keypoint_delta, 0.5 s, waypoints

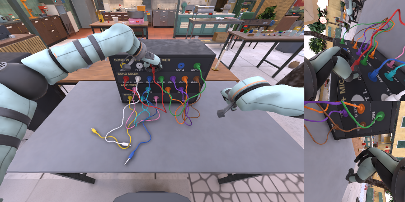R 334 323 299, 53 85 6, -3 -5 100, 14, tips 15 21 90, 14 58 91, 5 36 62. L 9 249 451, 5 88 46, -100 5 0, 2, tips 15 -28 90, 15 -48 92, 5 -38 53. Base. Head 0 35. Camera 520, 0 71 70, 100 0 0

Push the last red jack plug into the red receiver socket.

R500500500500499504500500495t500500500i500500500m500500500 L500501505505503495496503495t503482490i504519486m500500500 B500500500 E499500
